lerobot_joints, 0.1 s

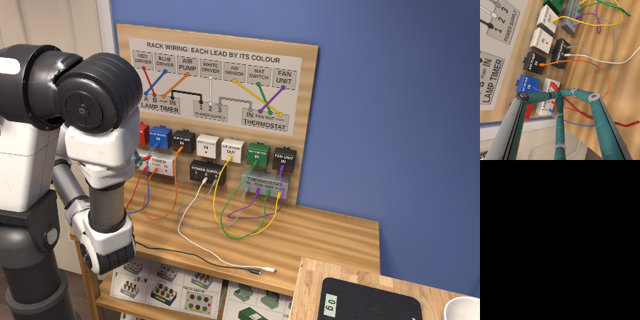R joints 5 -6 -49 99 -51 -89 -110, 531 -19 969, 71 -37 -60, -53 29 -80, 0, tips 0 -1 197, 5 3 201, -5 3 200. Torso joints 514. Base. Camera -521 -507 1629, 86 12 -50, 17 -99 4
{"j1.pos": 4.9, "j2.pos": -5.6, "j3.pos": -49.3, "j4.pos": 98.8, "j5.pos": -51.3, "j6.pos": -89.4, "j7.pos": -110.0, "grip.pos": 0, "thumb_x.pos": 0.0, "thumb_y.pos": -0.9, "thumb_z.pos": 197.3, "index_x.pos": 4.7, "index_y.pos": 3.2, "index_z.pos": 200.7, "middle_x.pos": -4.6, "middle_y.pos": 3.1, "middle_z.pos": 200.4, "t1.pos": 514.1, "forward.pos": 0.0, "left.pos": 0.0, "turn_left.pos": 0.0}

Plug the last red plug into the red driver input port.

{"j1.pos": 8.9, "j2.pos": -5.8, "j3.pos": -52.8, "j4.pos": 94.4, "j5.pos": -46.0, "j6.pos": -82.4, "j7.pos": -113.6, "grip.pos": 33, "thumb_x.pos": 0.0, "thumb_y.pos": 25.8, "thumb_z.pos": 183.9, "index_x.pos": -34.7, "index_y.pos": -19.7, "index_z.pos": 175.8, "middle_x.pos": 34.4, "middle_y.pos": -20.3, "middle_z.pos": 175.4, "t1.pos": 513.8, "forward.pos": 0.0, "left.pos": 0.1, "turn_left.pos": 0.0}
